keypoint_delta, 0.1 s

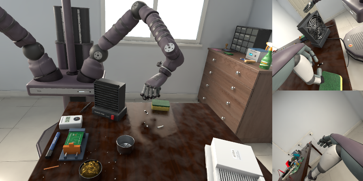R -647 308 482, 86 13 -49, -48 -10 -87, 114, tips 15 -24 137, 21 109 141, 4 109 141, -13 110 136, -28 111 118. L 103 427 803, -2 100 -1, 84 2 54, 11, tips 16 -23 121, 16 -61 122, 7 -35 80, -8 -32 70, -22 -32 63. Camera 486, 3 42 90, 100 -6 0

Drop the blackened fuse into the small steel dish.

R500500500500500500500500500 L501514484498499511501501523t500500500i499501501m500500500r500500500l500500500
